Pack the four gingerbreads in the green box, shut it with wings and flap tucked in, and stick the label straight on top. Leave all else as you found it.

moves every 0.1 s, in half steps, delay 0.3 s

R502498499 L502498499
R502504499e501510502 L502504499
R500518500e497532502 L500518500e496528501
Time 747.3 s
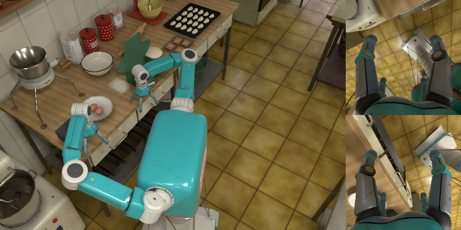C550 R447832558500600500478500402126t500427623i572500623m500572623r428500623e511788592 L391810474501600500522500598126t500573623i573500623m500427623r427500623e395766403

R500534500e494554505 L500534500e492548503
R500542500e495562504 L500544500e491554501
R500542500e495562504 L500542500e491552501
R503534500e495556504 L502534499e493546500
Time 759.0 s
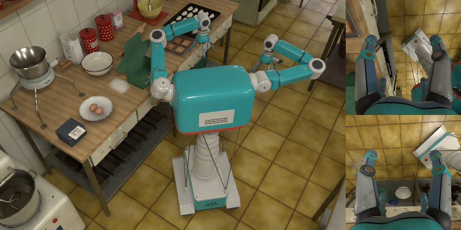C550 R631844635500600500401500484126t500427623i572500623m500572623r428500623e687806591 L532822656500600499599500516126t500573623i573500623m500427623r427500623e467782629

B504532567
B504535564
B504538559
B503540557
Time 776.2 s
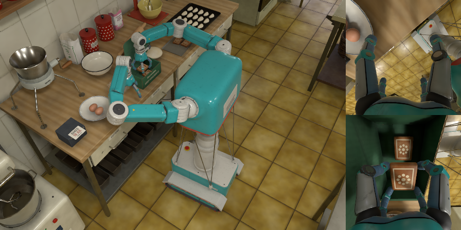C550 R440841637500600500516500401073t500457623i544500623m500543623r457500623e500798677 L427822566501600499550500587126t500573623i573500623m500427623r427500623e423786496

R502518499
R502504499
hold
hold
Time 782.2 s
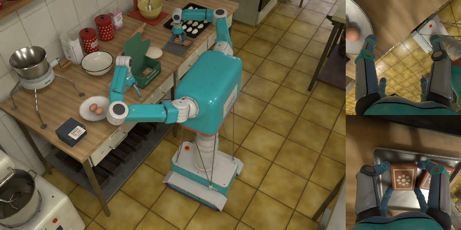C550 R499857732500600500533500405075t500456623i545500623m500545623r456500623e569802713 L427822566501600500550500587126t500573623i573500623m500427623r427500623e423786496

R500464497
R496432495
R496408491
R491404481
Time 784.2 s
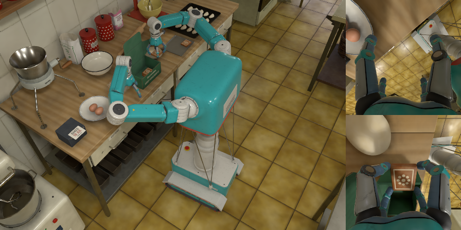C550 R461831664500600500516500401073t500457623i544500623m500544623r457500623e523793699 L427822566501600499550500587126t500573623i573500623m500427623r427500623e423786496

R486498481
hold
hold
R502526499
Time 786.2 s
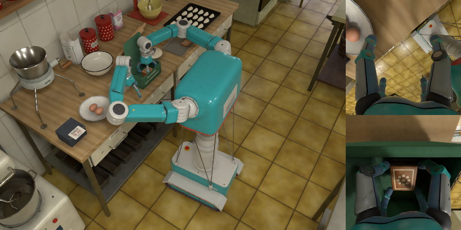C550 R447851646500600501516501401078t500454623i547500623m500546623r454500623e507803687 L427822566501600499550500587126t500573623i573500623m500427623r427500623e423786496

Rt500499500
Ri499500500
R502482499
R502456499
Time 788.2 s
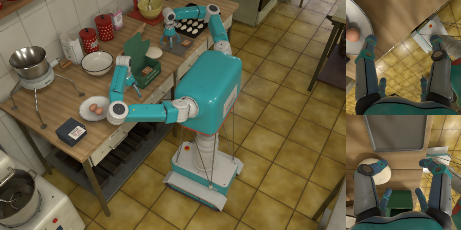C550 R490832697499600500516500401087t500450623i550500623m500550623r450500623e563792711 L427822566501600500550500587126t500573623i573500623m500427623r427500623e423786496

R567542575
R546554553
R529562533
R521568522
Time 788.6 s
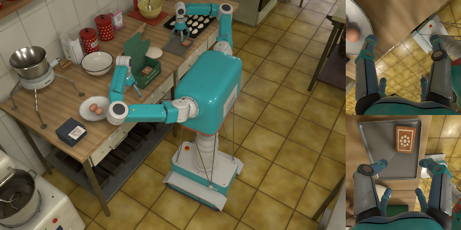C550 R506836715499600500516500401087t500450623i550500623m500550623r450500623e578791710 L427822566501600500550500587126t500573623i573500623m500427623r427500623e423786496

R514552512
R508524504
hold
hold
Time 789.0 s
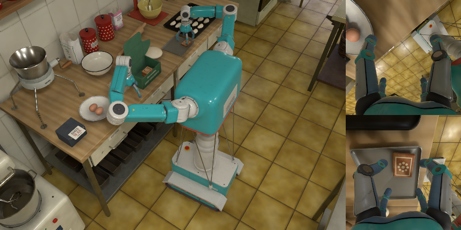C550 R514851724500600500516500401087t500450623i550500623m500550623r450500623e585794709 L427822566501600499550500587126t500573623i573500623m500427623r427500623e423786496

hold
R503500508500496500500
R505502514500492500500
R503500510500494500500
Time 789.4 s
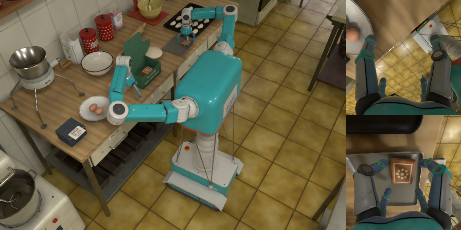C550 R514853724499600500516500401087t500450623i550500623m500550623r450500623e585794709 L427822566501600499550500587126t500573623i573500623m500427623r427500623e423786496

hold
hold
R502498499
R502500499t500504500i496500500m500496500r504500500 Lt500496500i496500500m500504500r504500500
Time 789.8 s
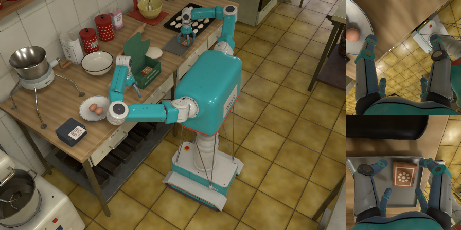C550 R515854726500600500520500402087t500450623i550500623m500550623r450500623e585794709 L427822566501600499550500587126t500573623i573500623m500427623r427500623e423786496

R502516499t500511500i488500500m500488500r512500500 Lt500488500i488500500m500512500r512500500
R502530499t500511500i488500500m500488500 Lt500488500i488500500m500512500r512500500
R502522499t500511500i488500500m500488500r512500500 Lt500490500i489500500m500511500r511500500
Rt500502500i498500500m500498500r502500500 Lt500493500i489500500m500511500r511500500
R502506499t500501499i494500499m500493499r507500499 Lt500495500i489500500m500511500r511500500
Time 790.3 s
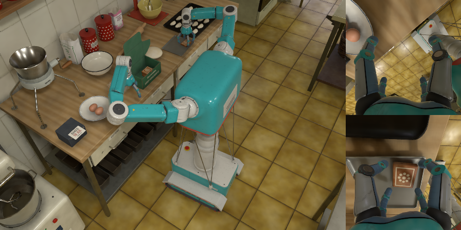C550 R514856726499600500520500402075t500456623i545500623m500545623r455500623e585795710 L427822566501600500550500587116t500565624i565500624m500435624r435500624e423786496

Rt500504498i488500498m500487498r513500498 Lt500495500i489500500m500511500r511500500
Rt500507499i485500498m500484498r516500498 Lt500495500i489500500m500511500r511500500
R502500499t500506499i486500498 Lt500493500i489500500m500511500r511500500
R500476497t500504499 Lt500492500i488500500m500512500r512500500
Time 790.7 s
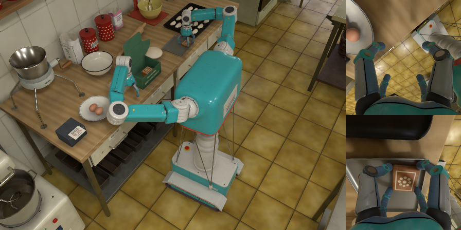C550 R514858727499600500520500402070t500461623i544500623m500545623r455500623e585795710 L427822566501600500550500587096t500556624i554500624m500446624r446500624e423786496

R498448494i486500498r515500498 Lt500491500i488500500m500512500r512500500
R495418494502500499500m500484498 Lt500491500i488500500m500512500r512500500
R492404489 Lt500490500i494500500m500506500r506500500
R481404477 Lt500488500i494500500m500506500r506500500
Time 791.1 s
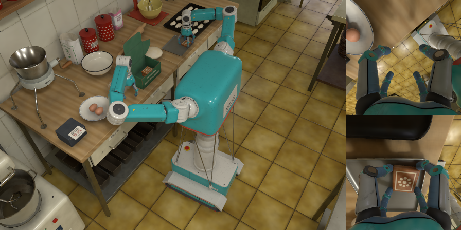C550 R514856726500600500520500402066t500464622i542500623m500544623r456500623e585795710 L427822566501600499550500587076t500549624i541500624m500459624r459500624e423786496

R465418459e468486504 Lt500487500i496500500m500504500r504500500
R445444434e446490507 Lt500497499i492500498m500508498r507500498
R429470413 Lt500497500i498500500m500502500r502500500
R423488405500502500500 Lt500497500
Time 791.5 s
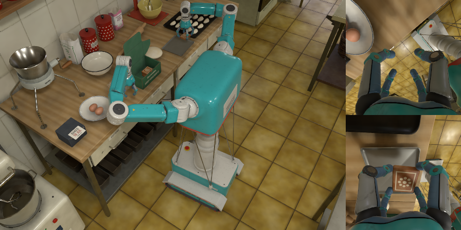C550 R511835722500600500520500402066t500464622i542500623m500543623r456500623e581790710 L427822566501600499550500587052t500535624i530500624m500470624r470500624e423786496

R422496403i486501498r515501498 Lt500496500
R421500402498502501500i486501498r515501498 Li501500500m500499500
R421502402i486501498r515501498
R419502403i486501498r515501498
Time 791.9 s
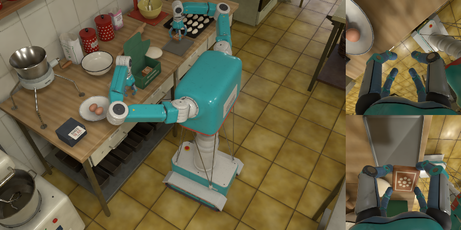C550 R498830706500600500519500402066t500464622i542500623m500543623r456500623e568791711 L427822566501600499550500587043t500530623i527500623m500473623r473500623e423786496

R419500403500502500500i486501498r515501498
R421500402i486501498r515501498
R422500403i487501498r515501498
R422500403498502501500i487501498r515501498
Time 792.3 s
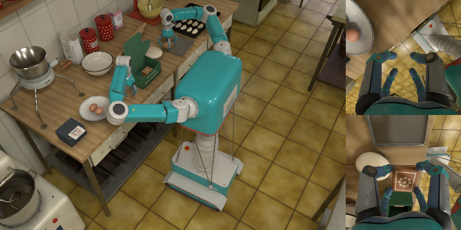C550 R478831683500600500518500402066t500464622i542500623m500543623r456500623e540793707 L427822566501600499550500587042t500528623i528500623m500472623r472500624e423786496

R422500403i486501498r515501498
R421502402i486501498r515501498
R426500408501502502500i486501498r515501498
R456498443i487501498r515501498
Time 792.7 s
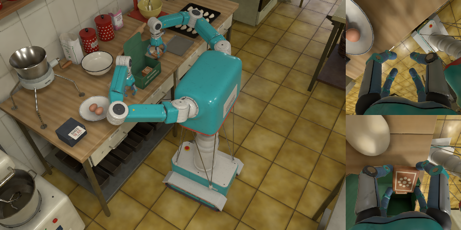C550 R460831661501600500517500401066t500464622i542500623m500543623r456500623e518793695 L427822566501600499550500587042t500528623i528500623m500472623r472500624e423786496

R489498481i487501498r515501498
Ri486501498r515501498
Ri486502498r515502498
Ri486502498r515502498
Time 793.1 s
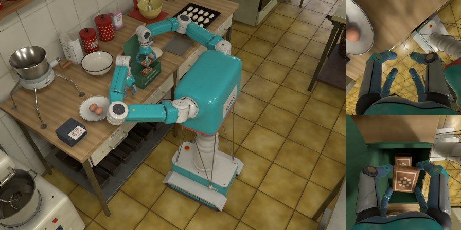C550 R447832646501600501516501401066t500464622i542500623m500543623r456500623e507793684 L427822566501600500550500587042t500528623i528500623m500472623r472500624e423786496

R500496500i487502498r515502498
R501506502498494501500i487502498r515502498
R499524506498484501500i486502498r515502498
R500544507500482500500i486502498r515502498
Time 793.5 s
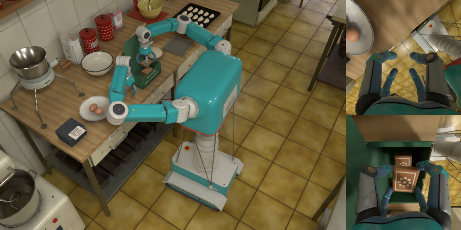C550 R447832646500600500516500401066t500464622i542500623m500543623r456500623e507793685 L427822566501600499550500587042t500528623i528500623m500472623r472500624e423786496

R502560506i486502498r515502498
R503556500i487502498r515502498
R503538498t500503500i487502498r515502498
R502518496i486502498r515502498
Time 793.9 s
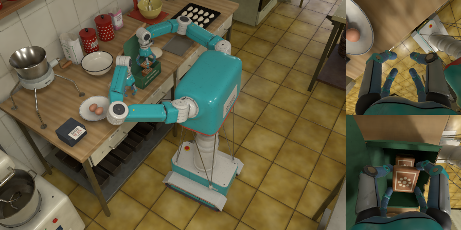C550 R447839648500600500525500403066t500464622i542500623m500543623r456500623e507798686 L427822566501600499550500587042t500528623i528500623m500472623r472500624e423786496

R502504499i486502498r515502498
Ri487502498r515502498
Ri487502498r515502498
Ri487502498r515502498
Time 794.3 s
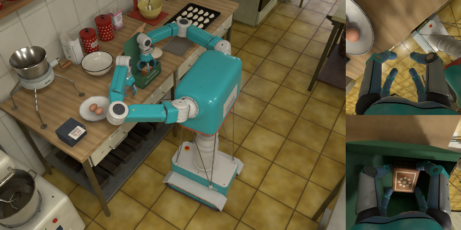C550 R447847648500600500525500403067t500464623i542500623m500543623r456500623e508801687 L427822566501600499550500587042t500528623i528500623m500472623r472500624e423786496

R502498499t500502499i493501499m500492499r508501499
Rt500499500i499500500m500499500r500500501
R502498499500498500500t500498500i501500500m500501500r498500500
Rt500497500i503500500m500502500r497500500
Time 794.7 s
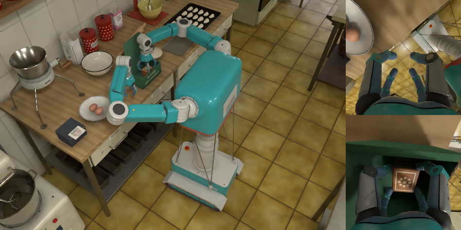C550 R447847648500600500525500403067t500464623i542500623m500543623r456500623e508801687 L427822566501600499550500587042t500528623i528500623m500472623r472500624e423786496

Rt500496500i504500500m500503500r497500500
Rt500489500i508500500m500507500r493500500
Ri505500500m500508500r492500500
Rm500504500r496500500
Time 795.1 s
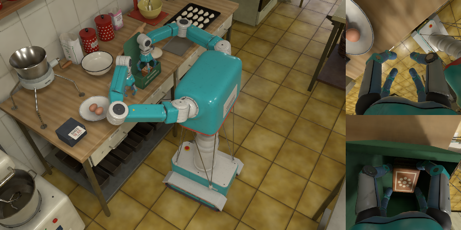C550 R447847648500600500526500403072t500461623i544500623m500546623r453500623e508801687 L427822566501600499550500587042t500528623i528500623m500472623r472500624e423786496

Rm500499500r501500500
Rr504500500
hold
hold
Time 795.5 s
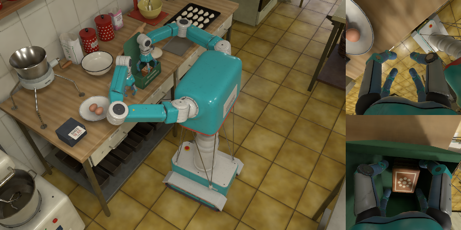C550 R447847648500600500526500403088t500451623i550500623m500553623r446500623e508801687 L427822566501600499550500587042t500528623i528500623m500472623r472500624e423786496

Rm500499500
hold
R502478499
R502444499
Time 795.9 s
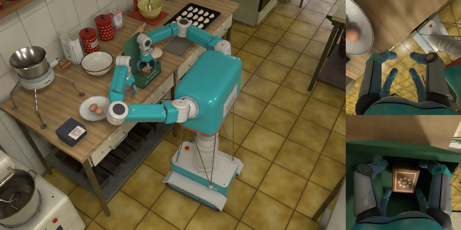C550 R447847648500600500526500403086t500451623i550500623m500551623r450500623e508801687 L427822566501600499550500587042t500528623i528500623m500472623r472500624e423786496

R504414499
R512402496
R531408488e516444501
R555422477e529434509
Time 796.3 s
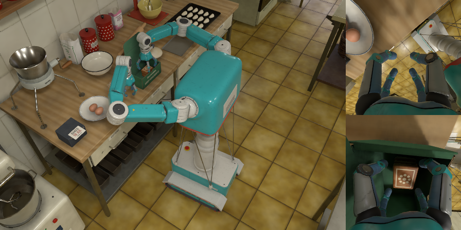C550 R447840647500600500526500403086t500451623i550500623m500550623r450500623e508796686 L427822566501600499550500587042t500528623i528500623m500472623r472500624e423786496

R558446478e528452512
R532474489e515480507
R508494497
hold
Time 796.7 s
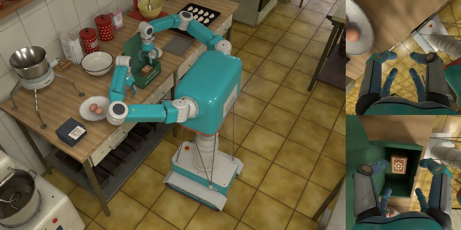C550 R455822644500600500526500403086t500451623i550500623m500550623r450500623e512784687 L427822566501600499550500587042t500528623i528500623m500472623r472500624e423786496

hold
R508484521501470504500t500508501i491500500m500492500r508500500 L491482529509486489500
R510470545499440508500t500511501i488500500m500488500r512500500 L478468558517470475500
R513464555497428510500t500511500i488500500m500488500r511500500 L473462572520462470500
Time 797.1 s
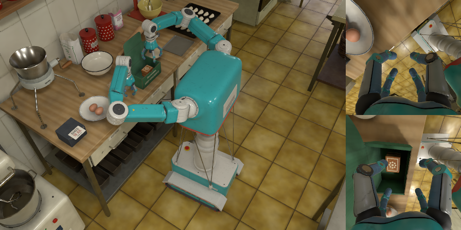C550 R457820643500600500526500403086t500451623i550500623m500550623r450500623e513783687 L427822566501600499550500587042t500528623i528500623m500472623r472500624e423786496

R514464554499428508500t500511500i488500500m500488500r512500500e544486530 L472462570522462472500
R515466551500428510500t500512500i488500500m500488500r512500500e544484527 L471464566522464472500
R513464552498428511500t500502499i497500499m500496499r504500499e538496525 L474464566522464472500
R513466552497426510500t500506499i491500498m500490498r510500498 L473466569520462470500
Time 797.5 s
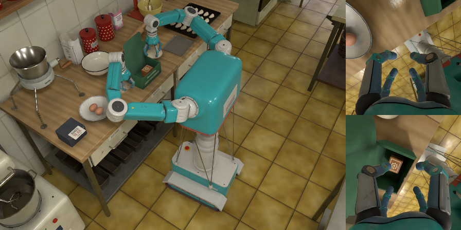C550 R459816651496600498558501419067t500460623i540500623m500541623r459500623e518783692 L423817577515598511532485593042t500528623i528500623m500472623r472500624e422787502

R512466553499426508500t500501500i498500500m500498500r502500500e533496518 L472466570522462472500
R509470550500426510500t500505499i495500499m500495499r506500499e529490513 L471476566520468476500
R503476548500430510500t500502501i499500501m500499501r501500501e516496508 L469488562515474479500
R485490551499448506500t500502500i497500500m500497500r503500500 L466500559509484489500
